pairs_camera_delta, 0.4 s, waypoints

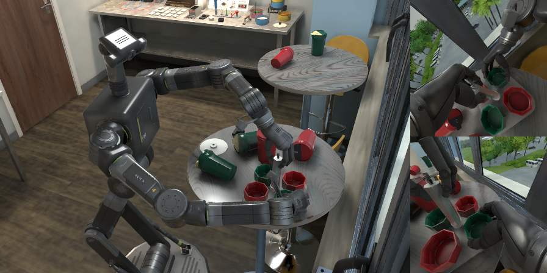R 266 208 1275, -19 19 96, 94 -24 23, 73, tips 15 5 124, 21 92 126, 4 93 125, -12 92 121, -27 89 109. L 239 87 1265, 6 81 58, -81 -31 50, 19, tips 16 -29 124, 21 -62 125, 4 -64 126, -12 -57 122, -27 -59 109. Base. Camera 2014, -6 -81 -59

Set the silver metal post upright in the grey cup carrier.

R: position x=+0 y=+0 z=+0 rotation rx=-0.2 ry=-0.2 rz=+0.1 grip=-15 thumb thumb_x=+1 thumb_y=+19 thumb_z=-1 index index_x=+0 index_y=-10 index_z=+1 middle middle_x=+0 middle_y=-5 middle_z=+0 ring ring_x=+0 ring_y=-3 ring_z=+0 little little_x=+0 little_y=+0 little_z=+0 | L: position x=-1 y=+3 z=+2 rotation rx=+1.2 ry=+1.1 rz=-1.6 grip=-15 thumb thumb_x=+0 thumb_y=-15 thumb_z=-4 index index_x=-1 index_y=+8 index_z=-2 middle middle_x=+0 middle_y=+7 middle_z=-3 ring ring_x=+0 ring_y=+0 ring_z=+0 little little_x=+0 little_y=+0 little_z=+0
